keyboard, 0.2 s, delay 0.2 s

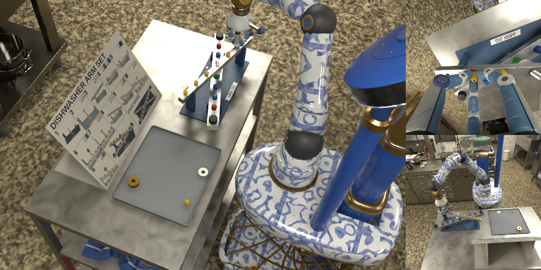R 161 1223 1230, 3 100 -2, -95 2 -30, 9, tips 0 -11 146, 12 7 146, -10 6 146. Base. Camera 1360, 2 83 56, 100 -3 0

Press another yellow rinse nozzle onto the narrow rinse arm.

> r3 x9 thumb 0 -16 8 index 21 12 13 middle -19 11 13
